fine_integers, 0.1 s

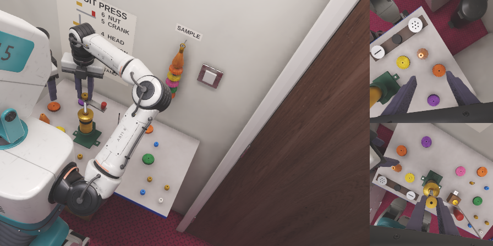R 397 -13 282, 0 0 -100, 33 -94 0, 25. L 441 186 148, 0 0 -100, 44 90 0, 72. Base. Camera -226 -420 1091, 65 3 -76, 33 -91 24
39731,-1329,28186,30947,5309,-45,2472,44133,18567,14839,-7179,-30583,33,7248,0,0,0

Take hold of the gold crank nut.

39733,-1326,28208,31352,-1807,-49,1484,44130,18553,14837,-7181,-30581,33,7248,-9,-1,0
